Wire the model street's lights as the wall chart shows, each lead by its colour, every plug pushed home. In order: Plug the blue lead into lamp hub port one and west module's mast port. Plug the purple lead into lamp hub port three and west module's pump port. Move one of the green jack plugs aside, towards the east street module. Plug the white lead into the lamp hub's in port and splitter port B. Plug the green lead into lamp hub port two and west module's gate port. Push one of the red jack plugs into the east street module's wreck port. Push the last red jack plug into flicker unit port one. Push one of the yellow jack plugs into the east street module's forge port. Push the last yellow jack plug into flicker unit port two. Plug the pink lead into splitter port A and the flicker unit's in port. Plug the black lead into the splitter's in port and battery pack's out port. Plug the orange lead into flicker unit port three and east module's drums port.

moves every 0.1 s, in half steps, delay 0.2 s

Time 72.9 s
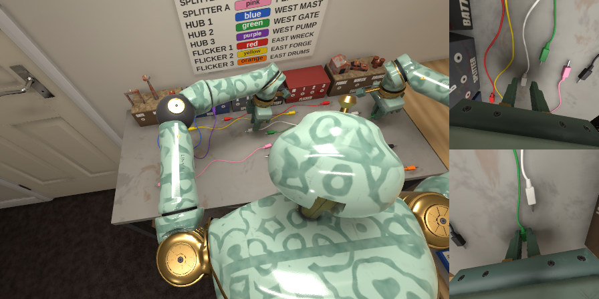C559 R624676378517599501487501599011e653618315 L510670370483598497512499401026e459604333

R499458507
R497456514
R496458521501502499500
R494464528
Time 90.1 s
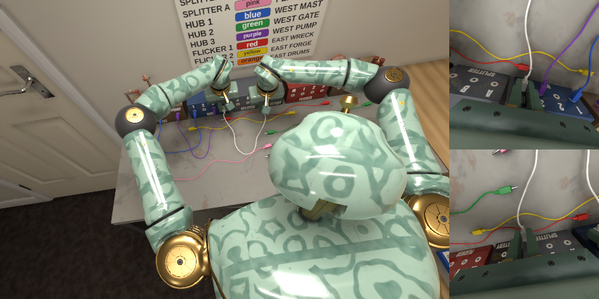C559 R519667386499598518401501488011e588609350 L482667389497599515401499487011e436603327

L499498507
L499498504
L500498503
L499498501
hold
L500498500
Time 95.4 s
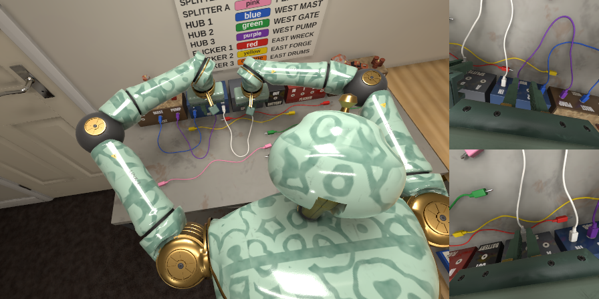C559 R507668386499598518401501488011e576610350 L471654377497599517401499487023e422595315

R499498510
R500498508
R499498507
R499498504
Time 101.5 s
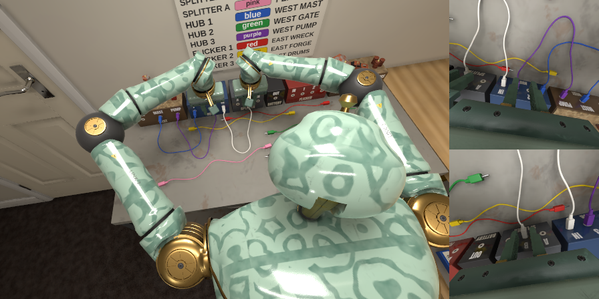C559 R506662390498598518401501487024e573607349 L471654377497599517401499487023e422595315

R504476473
R503482477
R502488484
R501492490
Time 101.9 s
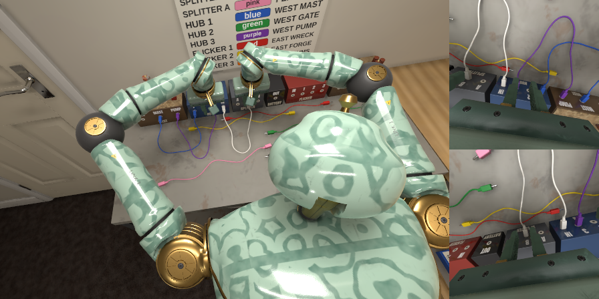C559 R507657385498598518401501487024e576603348 L471654377497599517401499487023e422595315

hold
R500498497
hold
hold
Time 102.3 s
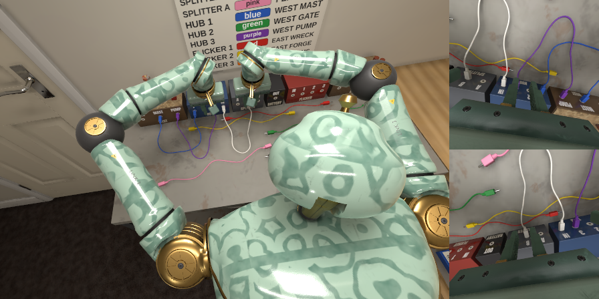C559 R507655384498598518401501487024e576602348 L471654377497599517401499487023e422595315

hold
hold
R499500499
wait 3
R518496499500500500505 L510498493500500500503
R537496497 L518496487
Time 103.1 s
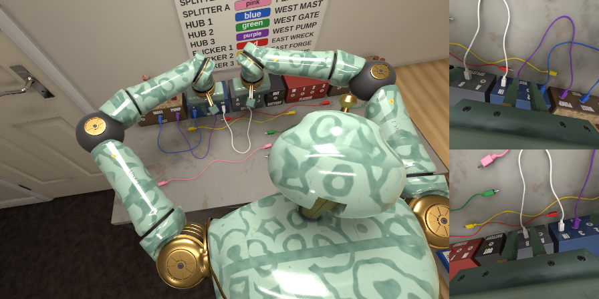C559 R507656384498598518401501487024e576602348 L471654377497599517401499487023e422595315

R557494498500500500497 L531494483
R568494501 L537496481
R579496503 L541496482
R585498504 L544496485500498500500
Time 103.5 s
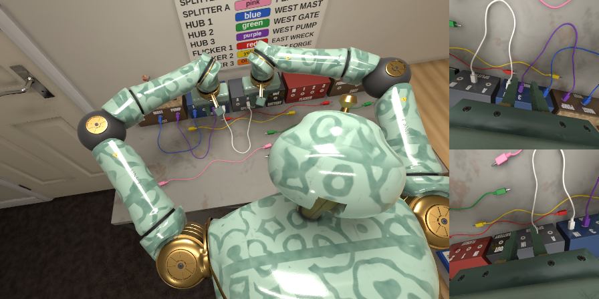C559 R518655384498598518401501487026e587601348 L477654374497599517401499487026e424594316

R588498504500508500500 L547498488500492500500
R588498506500516500500 L547500488500484500500
R586500508499522499500 L545500489500480500500
R585500506499524499500 L544500490500478500500
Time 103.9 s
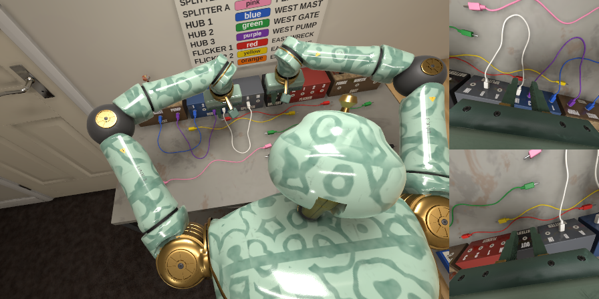C559 R534655385498598519400500491026e601601347 L486654371496598517402499483026e429593318

R588502506499526499500 L545500492500474500500
R589502508500528500500 L545502492501472499500
R586502508500530500500 L544504493501472499500
R585504506499532499500 L544504493500470500500
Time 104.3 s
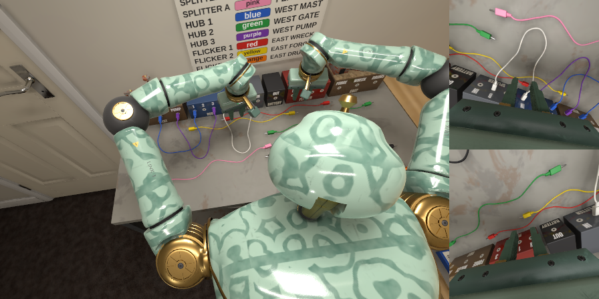C559 R556655387502598518401500512026e618601341 L497654369493598516407499462026e439592323

R581504508499534499500 L542504495500468500500
R576502509501534499500e538512479 L540504495500468500500
R571502506501532499500 L537504495500468500500
R569504505499532499500 L534504495501468499500
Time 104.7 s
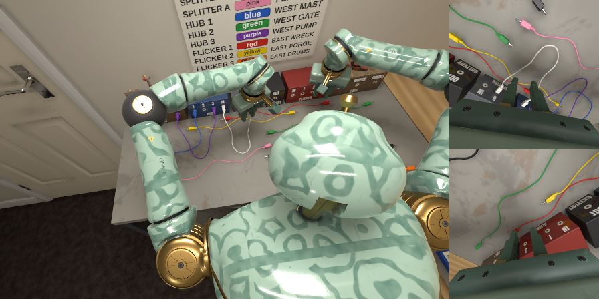C559 R572656389506598517406500534026e626603337 L505655369489598514417499444026e446592326

R565506506499532499500 L533508496501470499500
R558506508500532500500 L531506497500470500500
R557504506500532500500 L530504496500468500500
R557506503501534499500 L527504496501468499500
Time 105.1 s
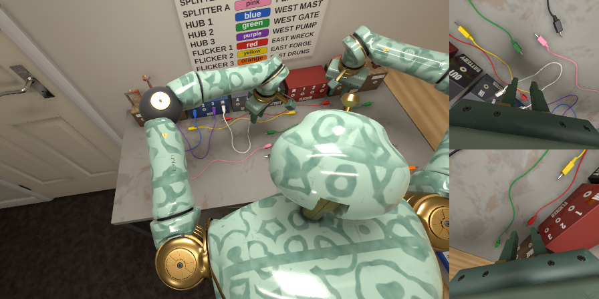C559 R588658391510598514419500558026e635605332 L513657368486598511435499424026e457593329

R552508505501534499500 L525506497501468499500
R549508505500532500500 L525508497500468500500
R547508502500532500500 L525508497500468500500
R545508500500532500500 L524508496500470500500
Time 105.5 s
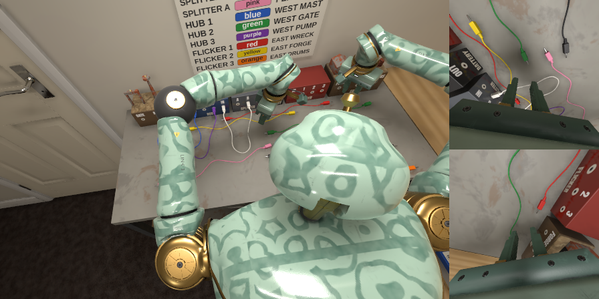C559 R598659392514598512434500575026e638607330 L519658368485598508453500412026e462594330

R541508502499532499500 L521510496500470500500
R540510503499534499500 L521510496500468500500
R537512503500532500500 L518512496500468500500
R535512502501532499500 L517514494501468499500
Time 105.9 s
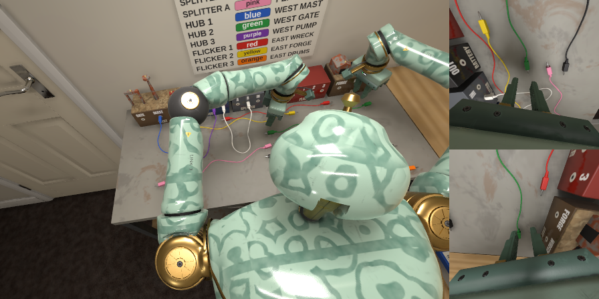C559 R608661393516598507454501589026e640608328 L524660367483598503476499403026e469596331

R533514502501532499500 L516516496501468499500
R530518502500532500500 L514518497500470500500
R525520500500526500500 L510520499500476500500
R520522500500520500500 L507522499500480500500
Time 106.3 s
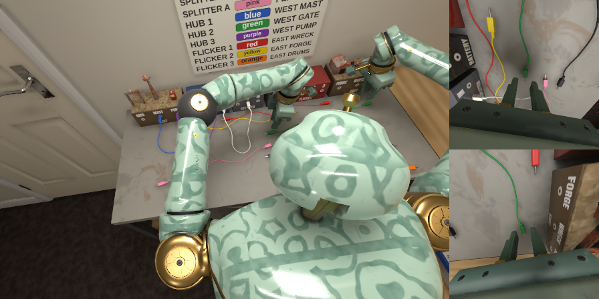C559 R617665394517598502480501598026e641611328 L528664367483599499503499400026e474600332

R514522500 L503524497
R508520500 L500522497
R504512499501500499500 L499512499
hold
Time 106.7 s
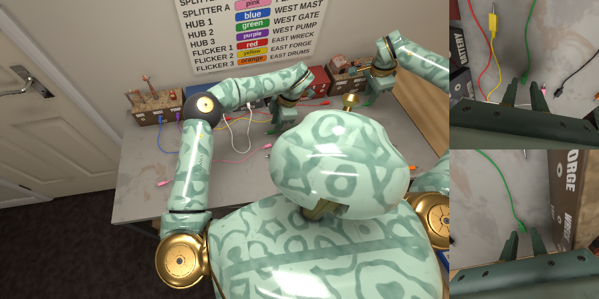C559 R620670394517598501489501599026e642613328 L529669366483598497512499401026e476603333

hold
R499502499 L499502499
R499504499500496500500 L496506499
R499506496500492500500 L494506497
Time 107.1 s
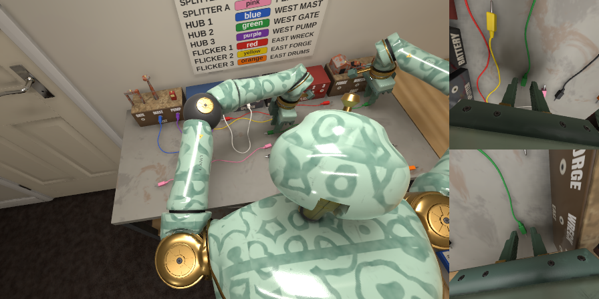C559 R620671394518598501490501599026e642614328 L529670366483598497512499401026e475604333

R499506496500490500500 L494506497
R500506497500490500500 L494508497
R500508497499490501500 L496510499501498499500
R500512497499490501500 L497512497
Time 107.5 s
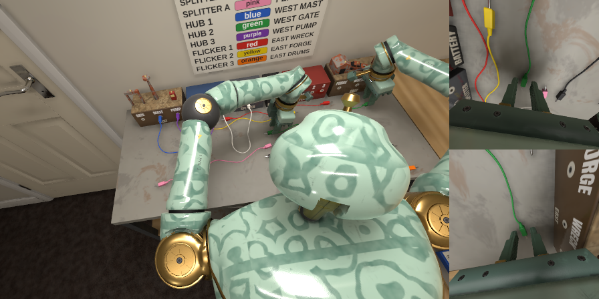C559 R620673394518598502483501599026e643614327 L527672366483598497512499401026e474605334

R501512496501490501500 L496512496
R503510497 L494512497
R501510499500498500500 L496510499
R500508500 L497506500
